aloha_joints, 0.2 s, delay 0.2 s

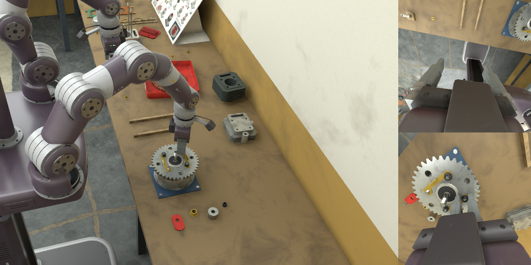R joints -22 35 30 80 1 35 -135, 463 -22 114, 0 0 -100, 40 92 0, 18. L joints 8 -19 22 126 0 50 -8, 285 221 311, 1 1 -100, -1 -100 -1, 94. Torso joints 798. Base. Camera 88 -1007 1199, 29 66 -69, 94 -32 9
[0.135, -0.326, 0.378, 2.200, -0.008, 0.880, -0.138, 1.00, -0.391, 0.612, 0.516, 1.394, 0.009, 0.619, -2.348, 0.19, 0.798, 0.000, 0.000, 0.000]

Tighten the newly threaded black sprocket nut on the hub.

[0.135, -0.326, 0.378, 2.200, -0.008, 0.880, -0.138, 1.00, -0.389, 0.617, 0.520, 1.393, 0.011, 0.611, -2.347, 0.19, 0.798, 0.000, 0.000, 0.000]
